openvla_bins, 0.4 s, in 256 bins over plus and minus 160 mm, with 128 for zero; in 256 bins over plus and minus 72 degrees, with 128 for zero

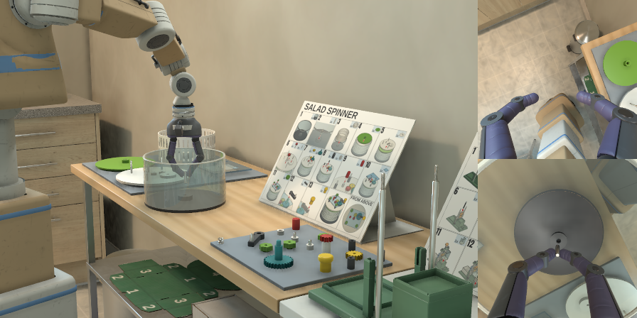R -143 34 1866, 2 98 19, -99 -1 15, 3, tips 0 -10 145, 0 10 146. L -663 -189 2136, -3 89 45, 99 -4 16, 57, tips 0 37 137, 0 -37 137. Base. Camera 500, -1 -98 -21

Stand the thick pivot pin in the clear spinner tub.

128 147 133 128 128 128 0 128 128 128 128 128 128 128 128 128 128 128 128 117 128 128 128 128 128 128 128 128 128
